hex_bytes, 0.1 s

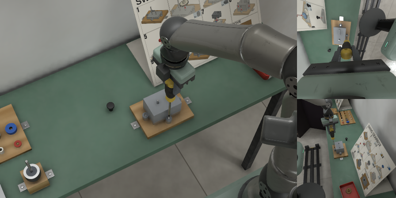R 74 1110 691, 0 100 1, 62 1 -78, 31. Camera 1331, 1 86 50, 100 -1 0

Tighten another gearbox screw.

7FB7F88358177F0784C58
